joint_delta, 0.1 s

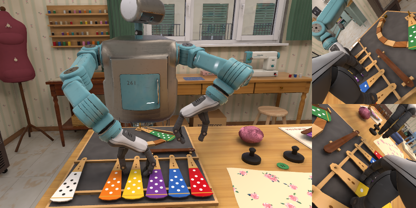R joints 86 2 -75 34 104 -68 -67, 622 1 25, 0 0 -100, 1 100 0, 42, tips 16 18 124, 21 75 125, 4 75 125. L joints 85 36 -66 72 104 -79 -59, 580 173 105, 1 0 -100, 0 100 0, 41, tips 15 -19 124, 21 -75 125, 4 -75 125. Torso joints 226. Base. Camera 1112 49 385, -95 3 -30, 3 100 -1

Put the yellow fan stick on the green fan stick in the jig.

R499499500497500500498482t500505500i500496500m500496500 L500500500499500500499501t500500500i500500500m500500500 B500500500
